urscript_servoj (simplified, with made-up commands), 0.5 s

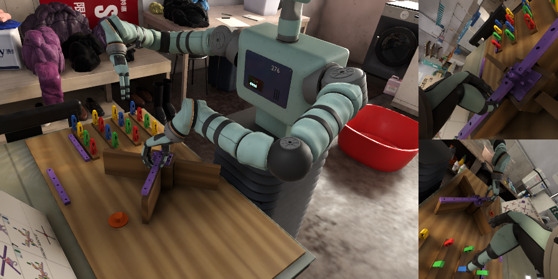R joints 23 73 3 109 136 -101 -9, 416 -335 227, 0 0 -100, 35 94 0, 81, tips 13 -10 103, 18 89 104, 3 90 105. L joints 80 34 -76 107 67 -76 69, 466 -42 128, 9 9 -99, -68 73 1, 12, tips 13 -27 104, 18 -51 105, 3 -51 106. Torso joints 244. Base. Camera 831 577 703, -56 -62 -55, -78 62 9
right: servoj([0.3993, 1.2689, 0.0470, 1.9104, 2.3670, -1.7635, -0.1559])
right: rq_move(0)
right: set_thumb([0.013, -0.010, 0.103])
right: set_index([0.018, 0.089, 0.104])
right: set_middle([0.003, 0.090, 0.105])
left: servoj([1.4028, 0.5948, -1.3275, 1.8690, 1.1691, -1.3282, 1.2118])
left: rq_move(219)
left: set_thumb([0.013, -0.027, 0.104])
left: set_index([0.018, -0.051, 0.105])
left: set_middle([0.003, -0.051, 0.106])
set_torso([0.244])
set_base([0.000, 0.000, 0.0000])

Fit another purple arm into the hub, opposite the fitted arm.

left: servoj([1.3626, 0.6056, -1.3137, 1.8481, 1.1686, -1.2518, 1.1670])
left: rq_move(255)
left: set_thumb([0.013, -0.038, 0.100])
left: set_index([0.017, -0.045, 0.102])
left: set_middle([0.003, -0.046, 0.104])
set_base([0.000, 0.000, -0.0003])
